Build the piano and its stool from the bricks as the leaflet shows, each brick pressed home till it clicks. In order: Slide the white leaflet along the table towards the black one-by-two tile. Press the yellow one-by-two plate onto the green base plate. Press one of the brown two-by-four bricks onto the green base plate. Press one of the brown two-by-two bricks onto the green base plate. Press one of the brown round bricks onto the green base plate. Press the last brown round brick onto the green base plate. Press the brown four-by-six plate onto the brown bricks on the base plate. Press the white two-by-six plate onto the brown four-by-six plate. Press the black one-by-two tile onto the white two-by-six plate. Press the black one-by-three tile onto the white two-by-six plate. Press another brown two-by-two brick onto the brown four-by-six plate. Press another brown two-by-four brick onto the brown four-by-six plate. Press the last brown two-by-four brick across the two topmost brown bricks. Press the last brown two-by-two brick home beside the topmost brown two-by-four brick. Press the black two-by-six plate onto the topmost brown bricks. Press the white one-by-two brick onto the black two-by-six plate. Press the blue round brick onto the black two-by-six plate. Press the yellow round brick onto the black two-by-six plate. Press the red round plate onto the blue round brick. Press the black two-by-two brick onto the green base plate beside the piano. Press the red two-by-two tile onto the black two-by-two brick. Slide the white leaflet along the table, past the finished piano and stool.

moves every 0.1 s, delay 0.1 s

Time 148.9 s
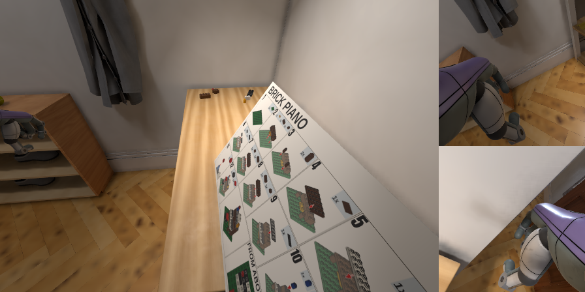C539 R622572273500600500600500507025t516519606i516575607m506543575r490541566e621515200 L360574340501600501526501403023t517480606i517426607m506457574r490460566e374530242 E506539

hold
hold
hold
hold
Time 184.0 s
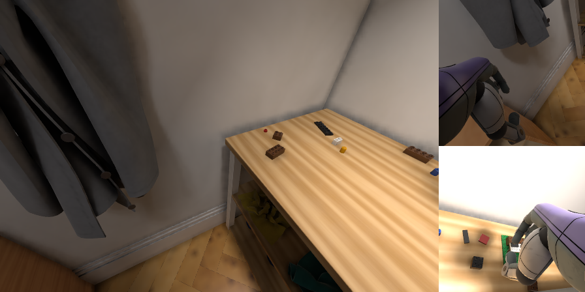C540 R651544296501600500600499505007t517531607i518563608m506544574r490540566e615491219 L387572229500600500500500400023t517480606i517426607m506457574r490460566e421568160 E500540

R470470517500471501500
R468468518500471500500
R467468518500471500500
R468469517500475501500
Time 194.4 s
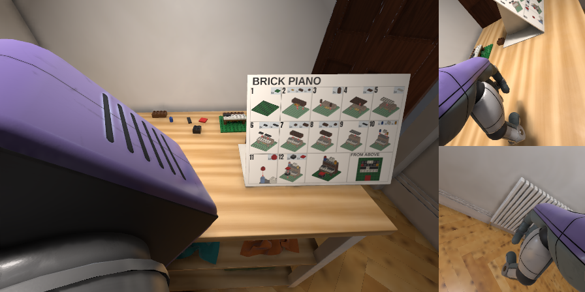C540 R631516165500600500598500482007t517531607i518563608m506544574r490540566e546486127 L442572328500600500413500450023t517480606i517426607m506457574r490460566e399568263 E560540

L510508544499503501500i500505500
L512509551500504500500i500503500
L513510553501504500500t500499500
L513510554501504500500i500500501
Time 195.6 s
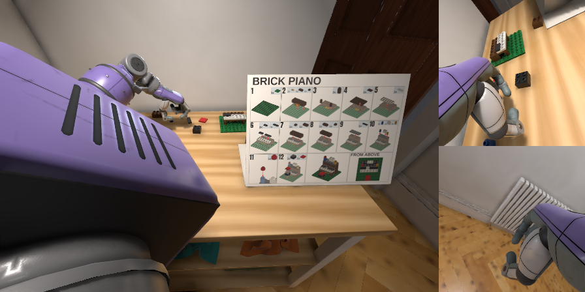C540 R631516165500600500598500482007t517531607i518563608m506544574r490540566e546486127 L458585395500600498406499467013t518473606i517433608m506457574r490460566e414552320 E560540

L510507539502502499500
L508506530501502499500
L506506524
L503507519
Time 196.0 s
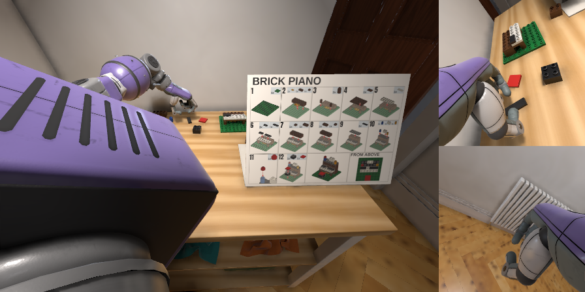C540 R631516165500600500598500482007t517531607i518563608m506544574r490540566e546486127 L462588410500600498404500471013t518473606i517433608m506457574r490460566e428540335 E560540

L500510514
L500509509502500501500
L502506504501500500500e508501503
Re500502500 Le501504500
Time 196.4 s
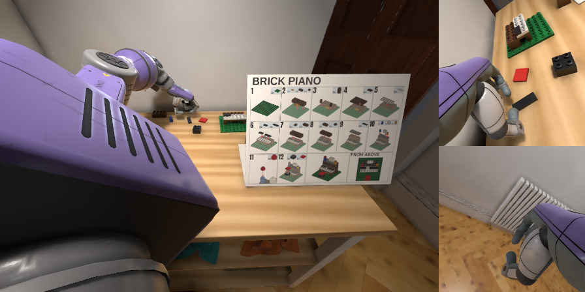C540 R631516165500600500598500482007t517531607i518563608m506544574r490540566e546486127 L463592416499600500404499471013t518473606i517433608m506457574r490460566e440529341 E560540

hold
hold
hold
L503507496500499500500
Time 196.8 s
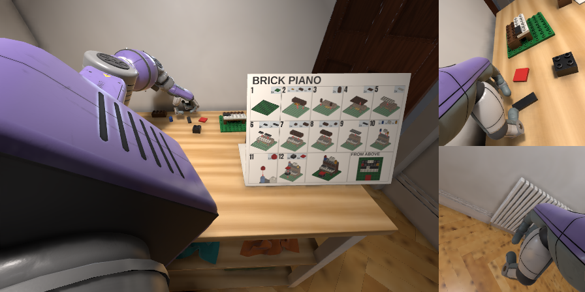C540 R631516165501600500598500482007t517531607i518563608m506544574r490540566e546486127 L463591416500600500404500471013t518473606i517433608m506457574r490460566e440530341 E560540

L506513492
L506514493
L503512496
L501508498
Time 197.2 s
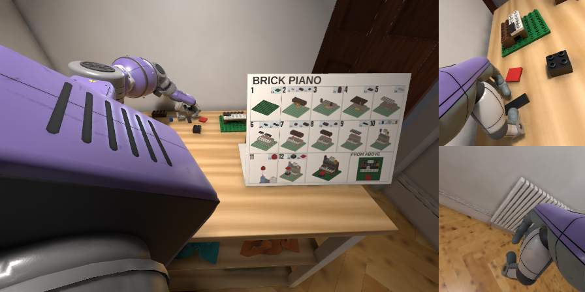C540 R631516165500600500598500482007t517531607i518563608m506544574r490540566e546486127 L465596414500600500405500470013t518473606i517433608m506457574r490460566e435533339 E560540

hold
hold
hold
Lt500496500i501505500
hold
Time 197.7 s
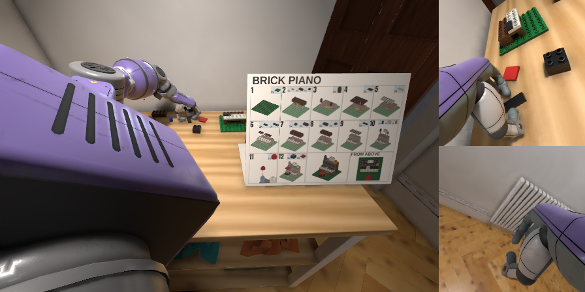C540 R631516165500600500598500482007t517531607i518563608m506544574r490540566e546486127 L465598413500600500405500470013t518473606i517433608m506457574r490460566e435533339 E560540

Lt500496500i500505500
Li500505500
Lt500498500i500505500
Lt500498500i501505500
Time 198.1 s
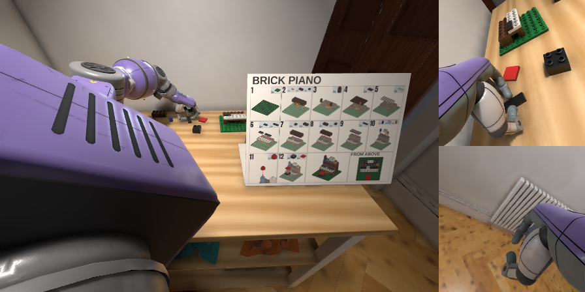C540 R631516165500600500598500482007t517531607i518563608m506544574r490540566e546486127 L465598413500600500405500470006t518469606i518439608m506457574r490460566e435533339 E560540

Lt500497500i501505500
Lt500499499i500502498r500500499
Lt501496498i501504497m500500498r500500497
Lt501493496i501507495m500500497
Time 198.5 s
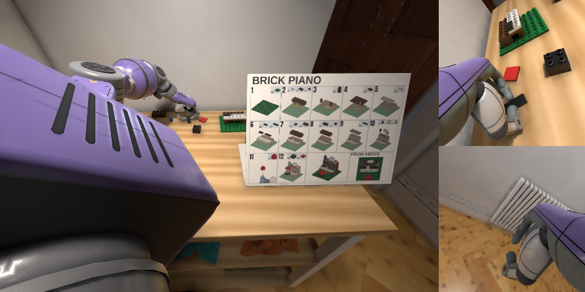C540 R631516165500600500598500482007t517531607i518563608m506544574r490540566e546486127 L465598413500600500405500470004t518468607i518442608m506457574r490460566e435533339 E560540

L503493500500499500500m500500497r500500497e496500498
L509481500500496500500t500492496i501509496m500500497r500500497e489504496
L519477499499489500500i502509496m500500497r500500497
L531480498499480501500m500500497r500500497
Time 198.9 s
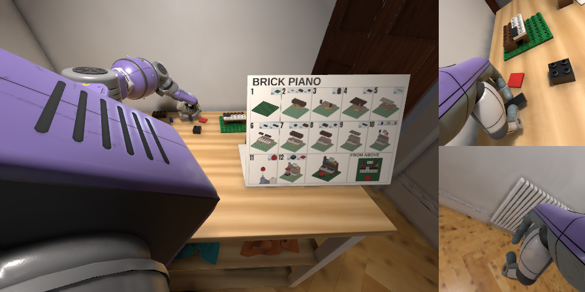C540 R631517165501600500598500482007t517531607i518563608m506544574r490540566e546487127 L468593413500600500406500465003t518468607i518441608m506457570r490460562e433535338 E560540

L539484498500474501500
L541487497501471500500m500500497r500499497
L538490497501470499500
L537492497501469499500m500500497r500499498
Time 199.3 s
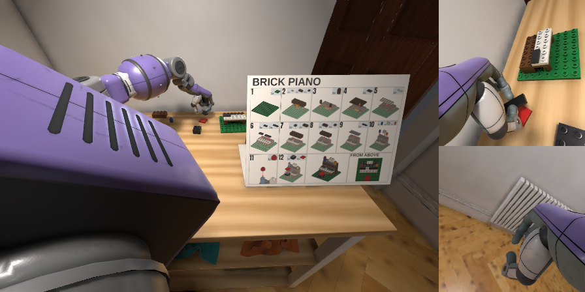C540 R631517165500600500598500482007t517531607i518563608m506544574r490540566e546487127 L482587412499600499422499437003t517467607i519442609m507457567r490459559e428539335 E560540

L536492497500469499500
L537492497500469499500t501492496m500499498r500499499
L538492496500469500500
L539492496500469500500e539473517
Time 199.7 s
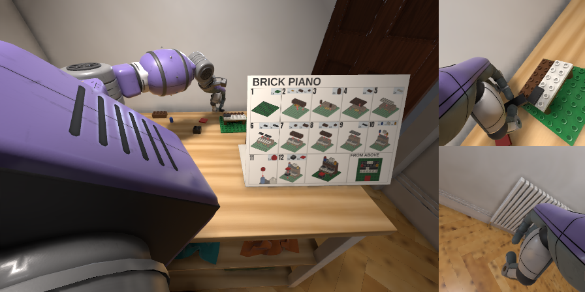C540 R631517165500600500598500482007t517531607i518563608m506544574r490540566e546487127 L501583411500600500464500407003t517467607i519442609m507456563r490458557e433533338 E560540

L541493496500472499500e545476515
L540498497500477499500
L533505498500484500500
L518513499500492500500
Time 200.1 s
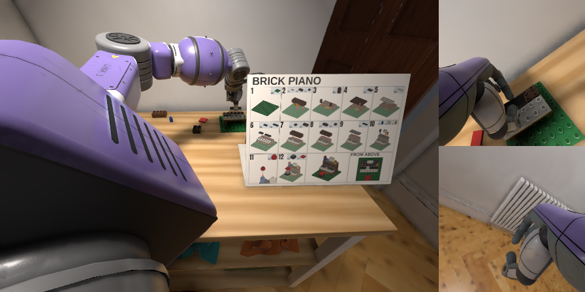C540 R631516165501600500598500482007t517531607i518563608m506544574r490540566e546486127 L518581409500600500501500400004t517467607i519442609m506456563r490458556e452521344 E560540

L507515499
L501509500
L500502500
hold
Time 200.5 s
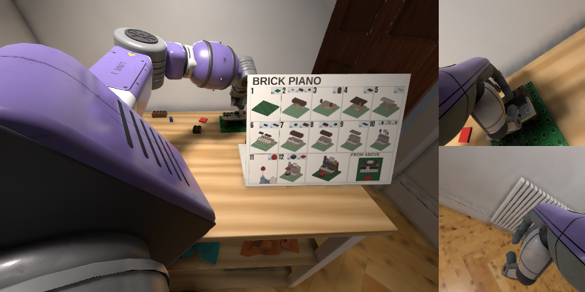C540 R631516165500600500598500482007t517531607i518563608m506544574r490540566e546486127 L521586409500600500506500400004t517467607i519442609m506456563r490458556e459520345 E560540

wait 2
L500500500500498500500
L500500500500497500500
L501501500500498500500
L501501501500499500500
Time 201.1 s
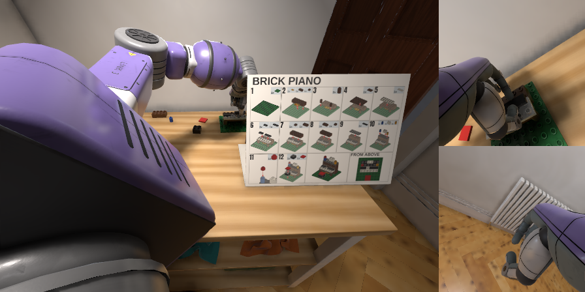C540 R631516165500600500598500482007t517531607i518563608m506544574r490540566e546486127 L521586409501600500508500400004t517467607i519442609m506456563r490458556e460520345 E560540

hold
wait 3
L501500499
L501501498
L501502499t502492495m500499500r500499499
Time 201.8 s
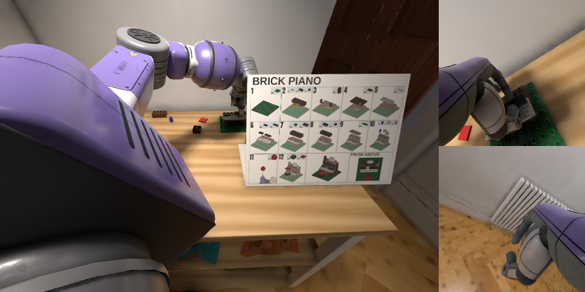C540 R631516165500600500598500482007t517531607i518563608m506544574r490540566e546486127 L522586409501600500509500400004t517467607i519442609m506456563r490458556e461520345 E560540

L499503501
L499504501
L499504501
L499504501
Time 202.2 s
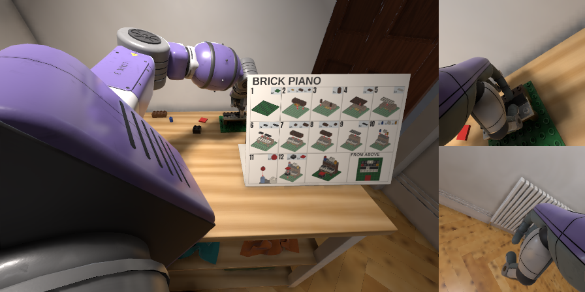C540 R631516165500600500598500482007t517531607i518563608m506544574r490540566e546486127 L522587409501600500509500400004t519467607i519442609m506455563r490457556e461520345 E560540

L499505500
L499506500499500500500
L499508500
L499509500
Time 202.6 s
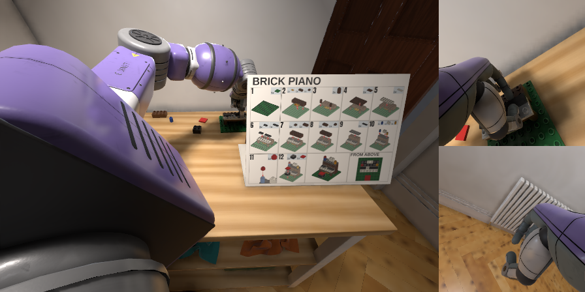C540 R631516165501600500598500482007t517531607i518563608m506544574r490540566e546486127 L522588409501600500509500400004t519467606i519441608m506455563r490457556e461521345 E560540

L500501501500500500500
hold
hold
L499501499
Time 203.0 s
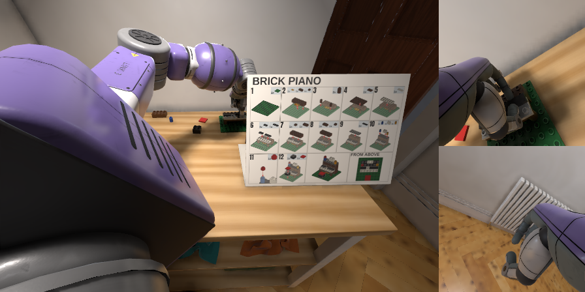C540 R631516165500600500598500482007t517531607i518563608m506544574r490540566e546486127 L522587409501600500509500400004t519467606i519441609m506455563r490457556e461520345 E560540

hold
hold
L500498500
L500495500
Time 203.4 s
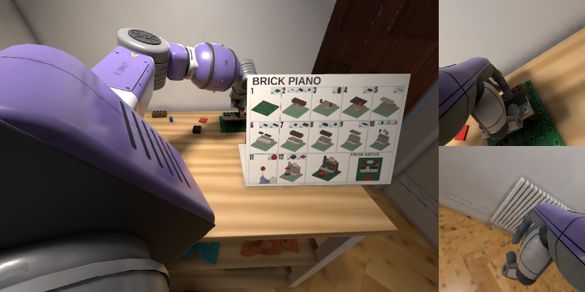C540 R631516165500600500598500482007t517531607i518563608m506544574r490540566e546486127 L522587409501600500509500400004t519467606i519441609m506455563r490457556e461520345 E560540

L500492500
L500492500
hold
hold
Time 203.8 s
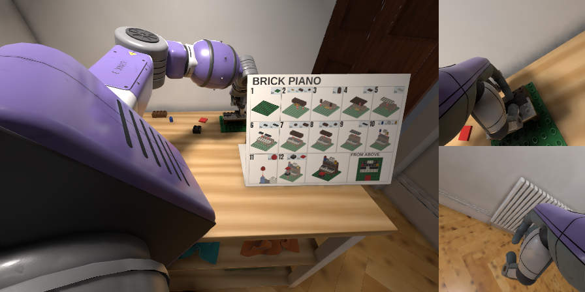C540 R631516165500600500598500482007t517531607i518563608m506544574r490540566e546486127 L522585409501600500509500400004t519467607i519441609m506455563r490457556e460520345 E560540

hold
L500501500
hold
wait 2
L501503499500501499500
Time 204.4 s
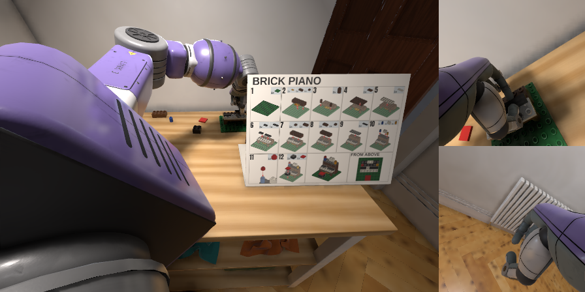C540 R631516165500600500598500482007t517531607i518563608m506544574r490540566e546486127 L522585409501600500509500400004t519467607i519441609m506455563r490457556e460520345 E560540

L502505498501502498500
L501505499
L500503500
hold
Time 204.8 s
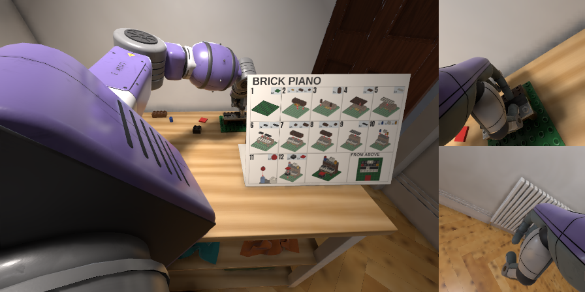C540 R631516165500600500598500482007t517531607i518563608m506544574r490540566e546486127 L522587409503600501507500400004t519467607i519441609m506455563r490457556e459520345 E560540

hold
hold
L499500500500502497500
L498501500501505492500
L497501501501505492500
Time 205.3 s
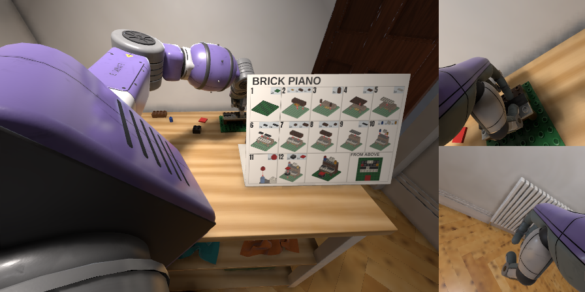C540 R631516165500600500598500482007t517531607i518563608m506544574r490540566e546486127 L522587409506600501505500400004t519467607i519441609m506455563r490457556e458521345 E560540

L498502502
L500503501
L501504500
L500505500
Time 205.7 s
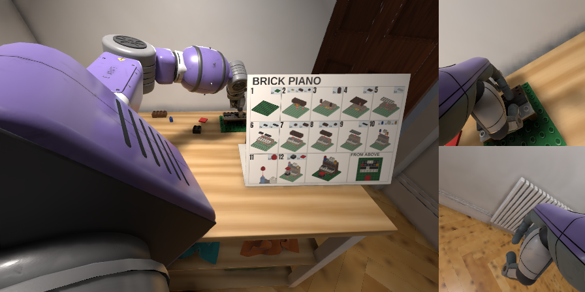C540 R631516165500600500598500482007t517531607i518563608m506544574r490540566e546486127 L522588409512599501501501400004t519467607i519441609m506455563r490457556e453523344 E560540

L499506500
L499507500
L499508500
L500508500
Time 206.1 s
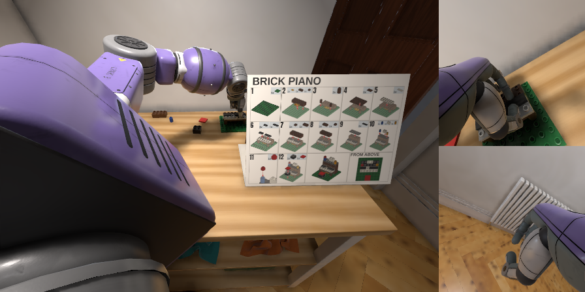C540 R631516165500600500598500482007t517531607i518563608m506544574r490540566e546486127 L522588409512599501501501400004t519467606i519441608m506455563r490457556e454523345 E560540

L499508500
L500501501500500500500
Lt499493497
L500501500
hold
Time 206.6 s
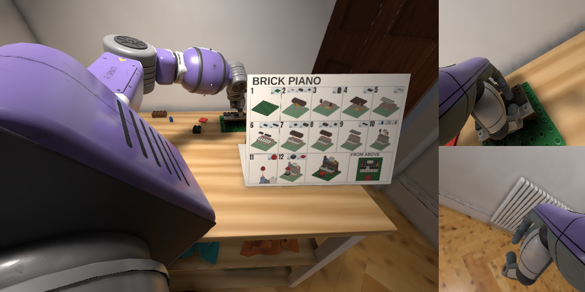C540 R631516165500600500598500482007t517531607i518563608m506544574r490540566e546486127 L522588410512599501501501400004t519467606i519441609m506455563r490457556e454523344 E560540

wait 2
Li501508496
L500500500t500497498i500504498
L500499500500500499500t500501500i500499500
L500498500
L500497500500500500500t500502500i500498500
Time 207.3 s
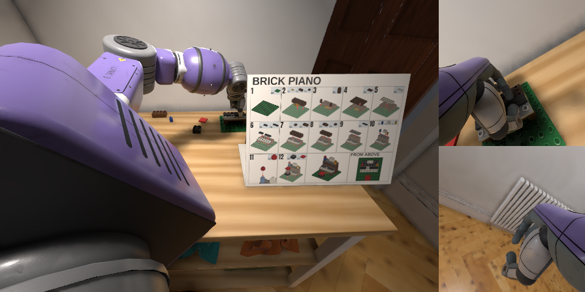C540 R631516165500600500598500482007t517531607i518563608m506544574r490540566e546486127 L522588409513599501501501400004t519467607i519441609m506455563r490457556e453523344 E560540

L500497500t500503500i500495500m500501503r500501502
L500497500t499501500i499496499m500501506r500502506
L500497500m500502507r500502507
Li499500500m500501507r500502506
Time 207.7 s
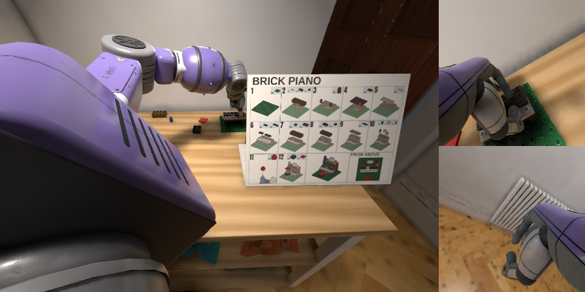C540 R631516165500600500598500482007t517531607i518563608m506544574r490540566e546486127 L522587409513599501501501400008t519470606i519437608m506456566r490458558e453523344 E560540

Lr500501504
Lm500499503r500500503
Lr500500502
Lt499497500i500503500
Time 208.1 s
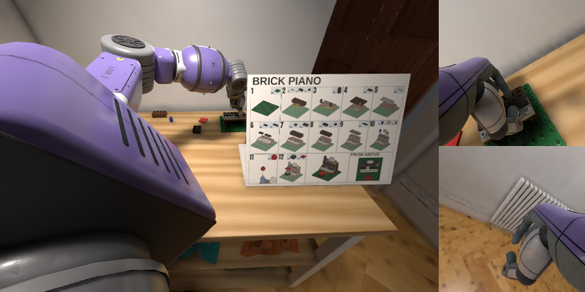C540 R631516165500600500598500482007t517531607i518563608m506544574r490540566e546486127 L522587409513599501501501400008t518469606i518437608m507456573r490460565e453523344 E560540

L500499500t500495500i501506500
L500498500
Li501506500
L501500499i501506500
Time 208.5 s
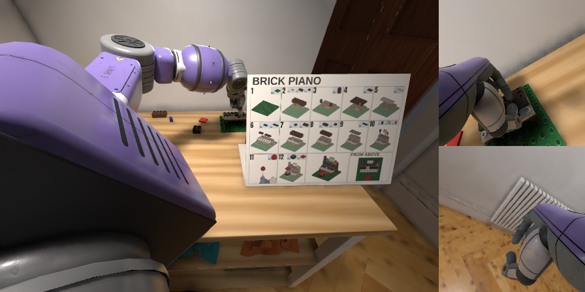C540 R631516165500600500598500482007t517531607i518563608m506544574r490540566e546486127 L522586409513599501501501400001t518465607i519442608m507456574r490460566e453522344 E560540

L501502499t500499500i501506499
L500503500t499498500i500504499
L500504500t500497500
L500505500t500496500
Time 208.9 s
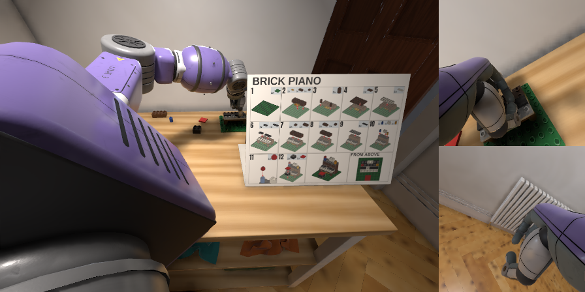C540 R631516165500600500598500482007t517531607i518563608m506544574r490540566e546486127 L522587409513599501501501400000t517463607i519448608m507456574r490460566e453523344 E560540

L500506500t500495500
L499507500t500496500
L499509501t500500499
L499511501t501498498i501504498m500500499r500500499
